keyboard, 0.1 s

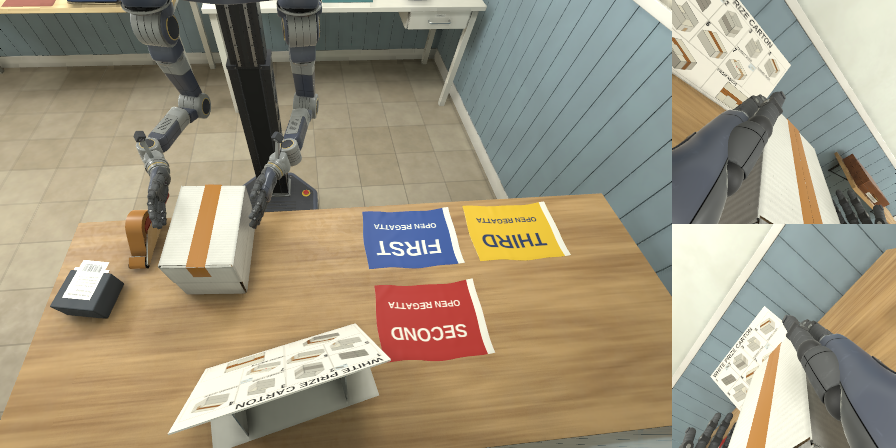R -405 735 558, 93 0 -36, -36 0 -93, 30, tips 56 104 75, 27 143 97, 4 154 102, -18 145 97, -40 123 85. L -264 735 561, -91 0 -42, -42 0 91, 29, tips 55 -104 75, 27 -143 96, 4 -153 102, -18 -145 97, -40 -124 84. Base. Camera 1745, 3 84 54, 100 -3 0

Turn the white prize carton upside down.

R> d4 f14 s1 L> a4 f14 s1
